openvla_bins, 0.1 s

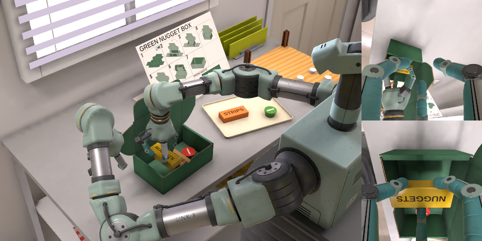R -63 111 1551, 0 78 63, -26 -61 75, 54, tips 0 -33 145, 28 14 145, -35 20 146. L -195 106 1371, 7 45 89, -97 23 -4, 45, tips 0 30 146, 27 -15 147, -26 -15 147. Base. Camera 1164, 0 -78 -63

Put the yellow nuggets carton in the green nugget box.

127 137 136 128 128 128 70 128 128 128 128 128 128 128 128 128 128 128 128 128 128 128 80 128 128 128 128 128 128 128 128 128 128 128 128
